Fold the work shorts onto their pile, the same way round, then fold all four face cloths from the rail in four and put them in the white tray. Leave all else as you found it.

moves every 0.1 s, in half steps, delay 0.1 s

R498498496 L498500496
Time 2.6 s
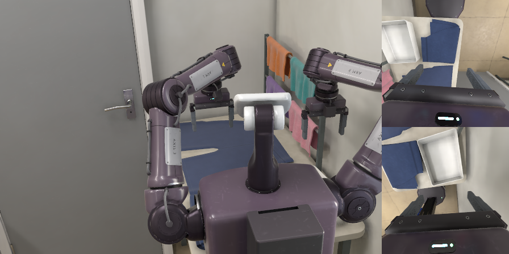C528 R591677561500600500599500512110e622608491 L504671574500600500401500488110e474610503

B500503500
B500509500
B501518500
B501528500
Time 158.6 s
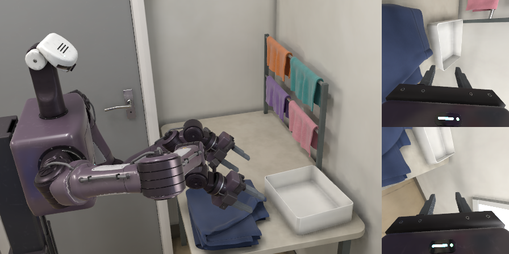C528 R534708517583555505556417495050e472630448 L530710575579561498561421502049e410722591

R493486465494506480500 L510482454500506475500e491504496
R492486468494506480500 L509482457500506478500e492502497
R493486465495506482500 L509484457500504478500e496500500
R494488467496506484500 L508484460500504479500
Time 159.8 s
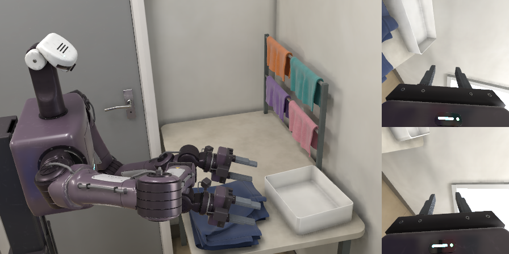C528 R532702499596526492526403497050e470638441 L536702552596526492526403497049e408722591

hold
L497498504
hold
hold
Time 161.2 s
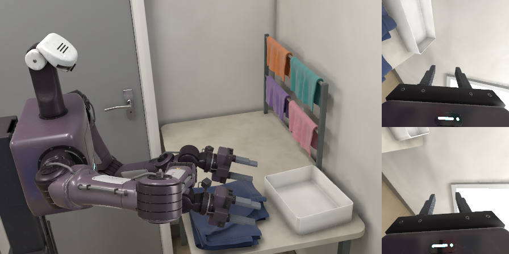C528 R532702499596526492526403497050e471639442 L536702552596526492526403497049e408722591

B513513507
B520521511
B527528514
B532533517
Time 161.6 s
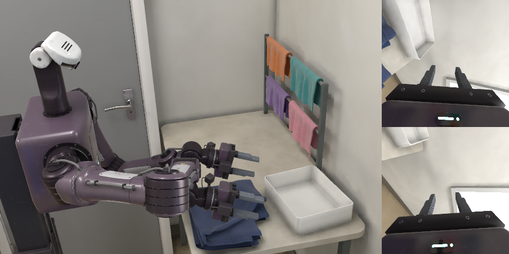C528 R537702511596526494526403498050e480639455 L541702564596526495526403498049e413722602

B536538520
B540542522
B543545524
B545547525
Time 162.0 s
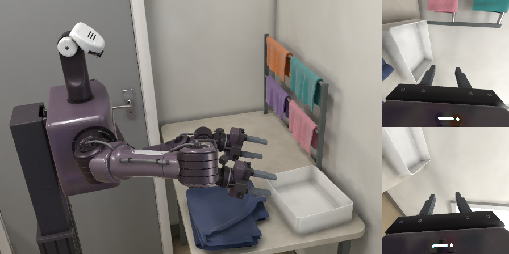C528 R552702542597526500526403500050e499639483 L551702595597526500526403499049e422722625

B546549526
B546548525
B544547525
B542545524
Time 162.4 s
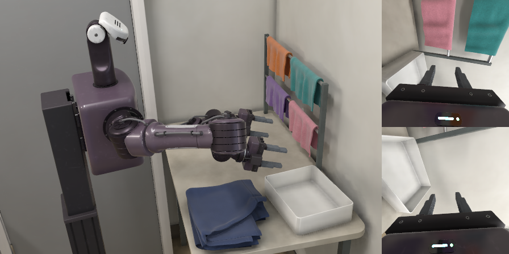C528 R566702581596526508526403502050e518639517 L562702633596526508526403502049e430722654

B539541521
B536537519
B531532517
B525526514
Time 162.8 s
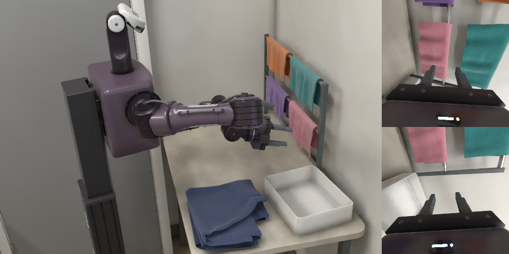C528 R576702613595526514526403504050e531639545 L568702666596526514526403503049e435722676

B519520510
B512513507
hold
hold
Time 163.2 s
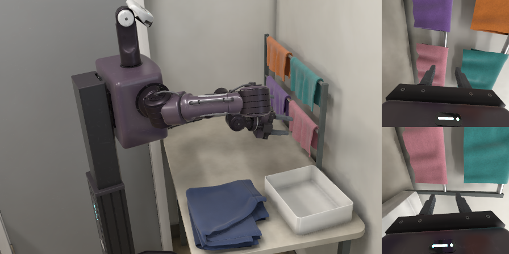C528 R579702628595526517526403505050e535639555 L570702680595526517526403504049e436722684

hold
hold
hold
hold
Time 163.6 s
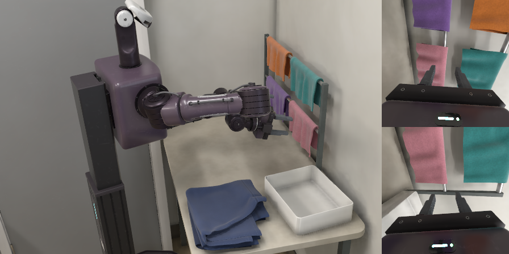C528 R579702626595526517526403504050e535639555 L570702678595526517526403504049e436722684

hold
hold
hold
hold
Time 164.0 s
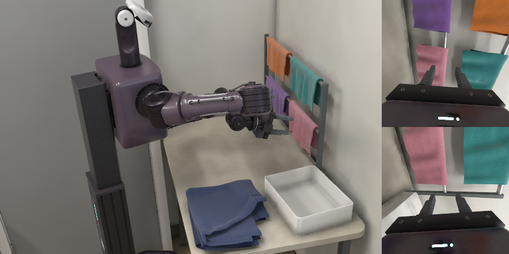C528 R579702627595526517526403504050e535639555 L570702679595526517526403504049e436722684

R501500506500500500492 L504500503500500500492
R507502510 L511504508
R513504511 L516504510
R515504512 L518506509
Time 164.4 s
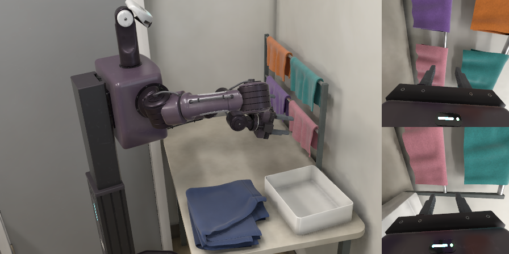C528 R581703628595526517526403504050e535635558 L572702680595526517526403504047e438722684

R520502512 L520506508
R520504512 L521506509
R521506514 L523506510
R522506516 L524506512
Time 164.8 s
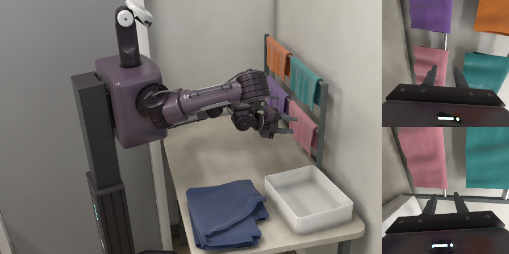C528 R586704631595526517526403504042e534629564 L577704682595526517526403504041e442721684

R522506516 L524506512499502498500
R521506514 L523508510
R518506513499502498500e502506517 L521506509
R515504512e505514509 L518504509
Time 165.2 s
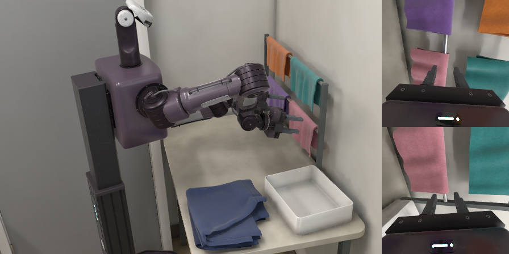C528 R592706634595526517525403504042e535628568 L583706684595526516525403504041e445719684

R514504509e501506506 L515504508
R511502508e502504508 L510504506
R505500504e502502508 L505500504
Re500498504
